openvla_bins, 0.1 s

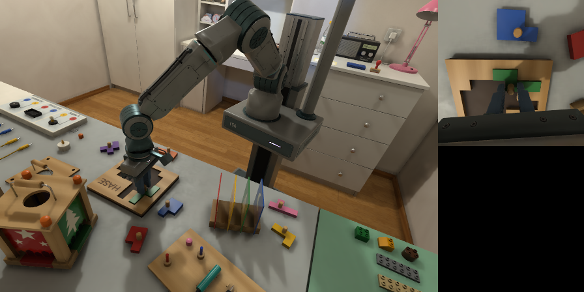R -225 121 700, -10 81 58, -34 52 -78, 21. Base. Camera 560, 10 -81 -58

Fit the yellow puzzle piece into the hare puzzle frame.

129 123 124 128 128 128 49 128 128 128
